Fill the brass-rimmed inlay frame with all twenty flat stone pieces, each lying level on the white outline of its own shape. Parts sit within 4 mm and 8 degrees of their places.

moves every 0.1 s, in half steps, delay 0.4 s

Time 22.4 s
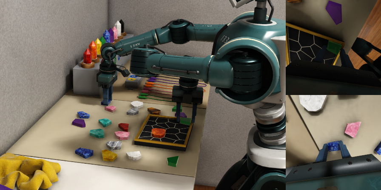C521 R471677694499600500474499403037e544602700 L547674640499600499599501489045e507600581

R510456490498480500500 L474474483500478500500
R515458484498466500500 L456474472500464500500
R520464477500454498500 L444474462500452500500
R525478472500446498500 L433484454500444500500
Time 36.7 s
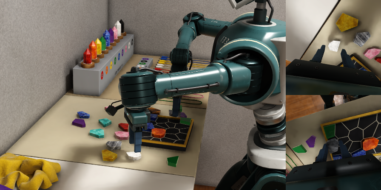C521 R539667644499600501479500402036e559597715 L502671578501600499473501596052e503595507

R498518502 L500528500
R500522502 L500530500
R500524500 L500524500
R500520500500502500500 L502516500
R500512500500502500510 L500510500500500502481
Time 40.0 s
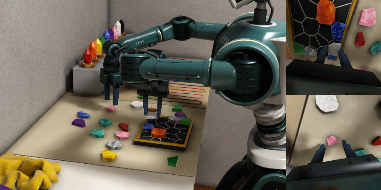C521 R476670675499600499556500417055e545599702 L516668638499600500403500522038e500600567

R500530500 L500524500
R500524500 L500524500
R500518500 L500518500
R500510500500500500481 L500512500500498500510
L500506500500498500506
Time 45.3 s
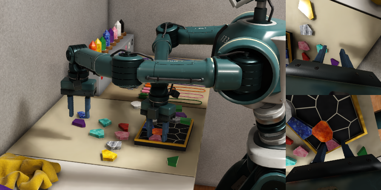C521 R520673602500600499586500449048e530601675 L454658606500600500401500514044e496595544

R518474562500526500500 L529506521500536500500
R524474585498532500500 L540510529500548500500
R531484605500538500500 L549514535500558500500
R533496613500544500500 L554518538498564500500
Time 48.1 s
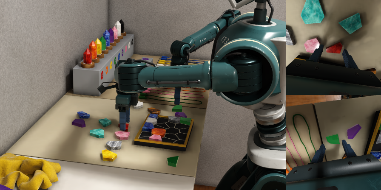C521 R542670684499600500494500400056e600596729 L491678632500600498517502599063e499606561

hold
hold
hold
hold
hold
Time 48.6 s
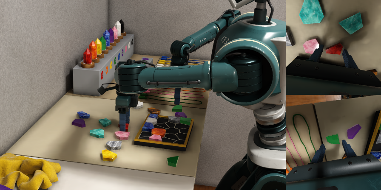C521 R542670684499600500494500400056e600596729 L491679632500600499517501599062e499606561

L500498500500500500494
L500484500
L502468500
L514458500502494500500e494472497
L532456502500490500500
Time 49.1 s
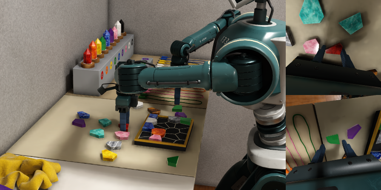C521 R542670684499600500494500400056e600596729 L491679632500600499517501599049e499606561

L555462499500484498500
L573472499500478498500
L587484499500474500500
L595496500500472500500
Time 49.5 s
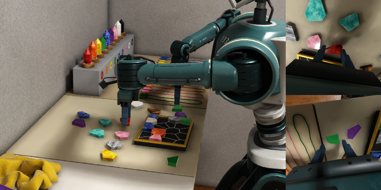C521 R542670684499600500494500400056e600596729 L493672633500600499514501599049e499603560

L589502501498472500500
L579502500498476498500
L557506500500482498500
L538510501500488500500
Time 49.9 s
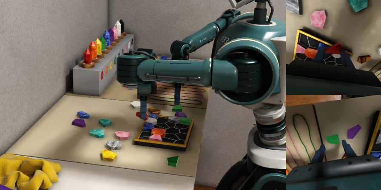C521 R542670684499600500494500400056e600596729 L510666633500600500497500600049e498599560

L518508501500494500500
hold
L500500500
hold
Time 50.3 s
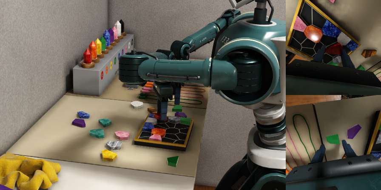C521 R542670684499600500494500400056e600596729 L525668633500600500481501598049e499600564

R500502500 L500500500
R500516500 L500508500
R500528500 L498516500
R500530500 L498522500500502500500
R502526500 L500526500
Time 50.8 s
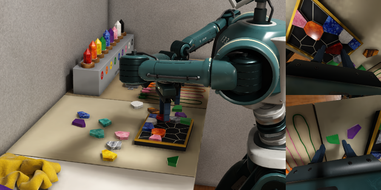C521 R542670684499600500494500400056e600596729 L527668633500600500479500598049e500601565

R502518500 L502520500
R500510500500500502481 L500510500500500500510
L500504500500500500506
hold
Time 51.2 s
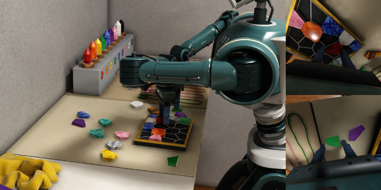C521 R542676684499600500494500400056e598597728 L527672633500600499480501598049e500602565

L500500500
hold
hold
R500498500500500500493 L500498500
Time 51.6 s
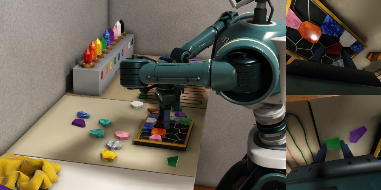C521 R542677684498600500494500400043e598598728 L527674633500600499480501598055e500604565

R500484500500500500504 L500488500
R500468498 L498476498500500500505
R499458482500502500500e494484501 L490472486500506500500
R497456461 L478474472500512500500
R495458434500504498500 L461474457500520500500
R493464412500506498500 L449474442500528500500
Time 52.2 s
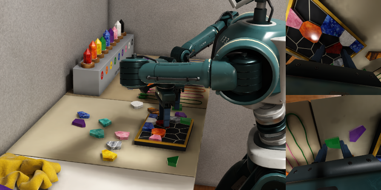C521 R542675684498600500494500400042e599598729 L527673633500600499480501598055e500603565

R492478395500506500500 L439484429500532500500
R492490383498506500500e375498462 L432494421500536500500
R493498379498506500500e366502442 L430500421500538500500
R493500379500506500500e366504428 L429502419500538500500
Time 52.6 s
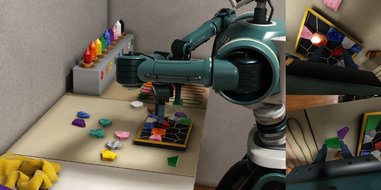C521 R542666673499600500492500400042e593595728 L521666626500600499492501600060e498599558

R493500379500508500500e375508415 L429502419498538500500
R493500377498508500500 L431502419498538500500
R493500377498506500500 L431506419500538500500
R492500381500506502500 L430514421500538502500
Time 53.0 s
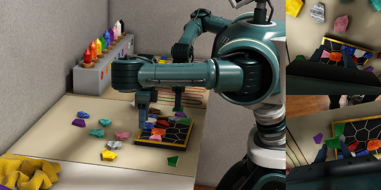C521 R541664647499600501488501401042e567595720 L506665608500600500519500598060e496596538

R492504391500506502500 L437520428500536502500e518498444
R493508410498506500500 L447520440500530500500
R497512435 L461518457498522500500
R498516455 L475518469498514500500
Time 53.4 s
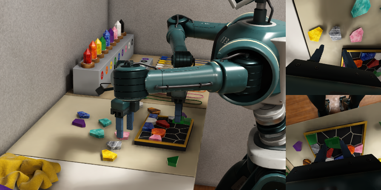C521 R539664620499600501482501402042e541597698 L491666590501600499547500588060e498595520

R498510477 L488510486500508502500
L497504495
hold
hold
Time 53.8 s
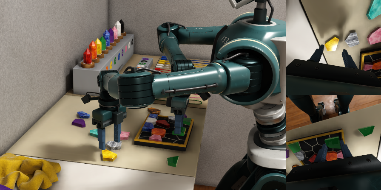C521 R538666602500600500479500402042e531601678 L481671578501600499564501577060e502596510

R500508500 L500514500
R502518500 L500526500500498500500
R502524500 L500528502
R500524500 L500524502
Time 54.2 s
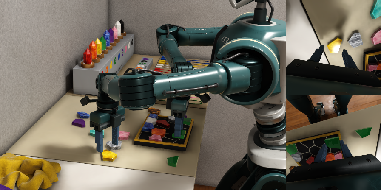C521 R538667601499600500479500402042e530602675 L480671577500600499565501576060e502596509

R500520500 L500516500
R500512500500500502510 L500510500500500500481
R500504500500500502506
R500500500500500500500
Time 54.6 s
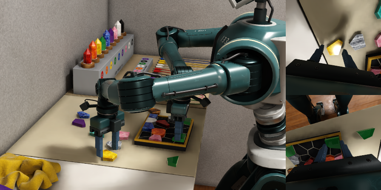C521 R538671601499600500479500402042e530604675 L480676577500600499565501576060e502599510

hold
hold
hold
hold
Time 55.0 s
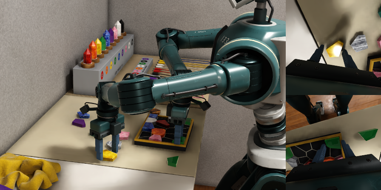C521 R538673601499600500479500402048e530606674 L480678577500600499565501576060e502600510

hold
R500498500 L500498500
R500488500 L500484500500500500493
R497476504500500500518 L500466500500500500504
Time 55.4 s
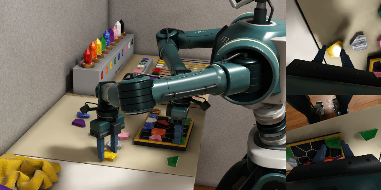C521 R538673601499600500479500402048e530606674 L480678577500600499565501576046e502600510

R493472517500494500500 L500458500
R486474536500488500500 L502458502
R475474561500482500500e522466561 L510474514
R468474582500476500500 L523490528
R461484599500470500500 L539484545
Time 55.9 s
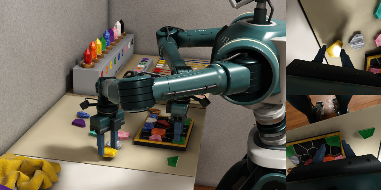C521 R538669601499600500479500402058e530604675 L480674577500600499565501576046e502598510

R457496608500466500500 L553472560e482484544
R458500613500464500500 L564480574e480486559
R456500612500464500500 L571494581
R456502614502464500500 L575500584
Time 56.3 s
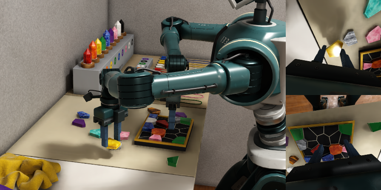C521 R532664616499600500495500400066e535598688 L483669581500600499564501576046e502596511

R456500614502464500500 L575500584
R456500612502464500500 L575500582
R456502612500462500500 L573500582500498498500
R456508614500462500500 L564502574
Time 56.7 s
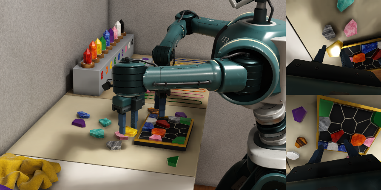C521 R522664641499600499522499402066e550595707 L497665598500600498564502576046e498594523

R456514612502464500500 L556508564
R460518601502468500500 L542514548
R467520584502472500500 L527514531
R475520563502478500500 L512508514
